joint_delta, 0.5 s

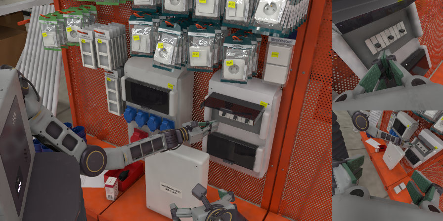R joints 24 34 -17 111 -87 86 -57, 511 -92 941, -2 85 -52, 99 9 10, 112. L joints 30 0 43 56 98 -23 50, 784 550 736, 97 25 0, 25 -95 -19, 0. Torso joints 263. Camera 308 -676 1565, 18 85 -50, 98 -20 0

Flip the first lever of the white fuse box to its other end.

R501499499499500500500500 L524491524475520507448500
